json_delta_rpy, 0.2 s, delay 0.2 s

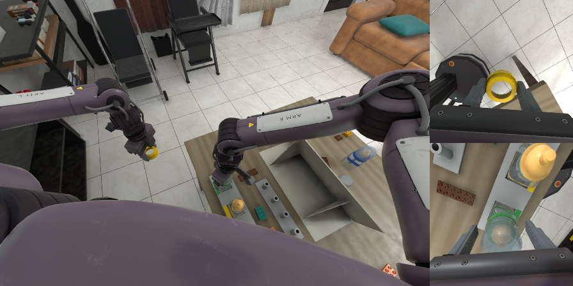R 347 35 109, 0 0 -100, -92 39 0, 86. L 365 352 152, 0 0 -100, 100 -1 0, 54. Base. Head 14 57. Camera 122 20 718, 52 13 -84, 25 -97 0

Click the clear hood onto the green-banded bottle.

{"right": {"position": {"x": -0.8, "y": -0.3, "z": -10.7}}, "left": {"grip": 0.44}}
